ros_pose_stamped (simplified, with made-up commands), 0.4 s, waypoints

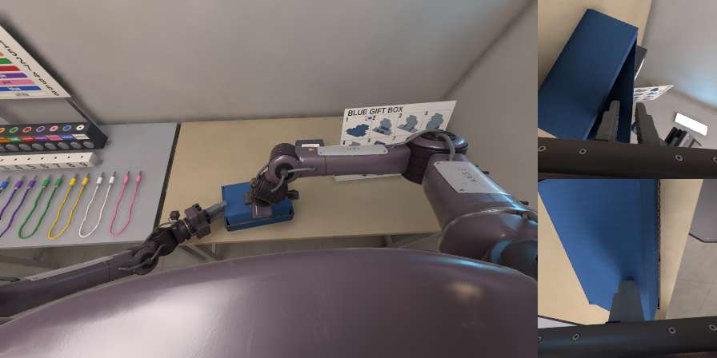R 390 10 140, 23 25 -94, -97 0 -23, 0. L 404 112 108, 50 -84 -21, 35 -3 94, 20. Base. Camera 121 -8 773, 49 -6 -87, -13 -99 0
right_pose: {position: {x: 0.3904, y: 0.0097, z: 0.1396}, orientation: {x: -0.706, y: 0.687, z: 0.004, w: 0.170}}
right_gripper: {position: 0.0000}
left_pose: {position: {x: 0.4040, y: 0.1119, z: 0.1077}, orientation: {x: 0.712, y: 0.315, z: 0.078, w: 0.623}}
left_gripper: {position: 0.0200}
base: {forward: 0.0000, left: 0.0000, turn_left: 0.000}

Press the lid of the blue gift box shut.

right_pose: {position: {x: 0.3870, y: 0.0099, z: 0.1272}, orientation: {x: -0.706, y: 0.688, z: 0.003, w: 0.169}}
left_pose: {position: {x: 0.3664, y: 0.1735, z: 0.1463}, orientation: {x: 0.712, y: 0.315, z: 0.077, w: 0.623}}
base: {forward: 0.0000, left: 0.0001, turn_left: 0.000}
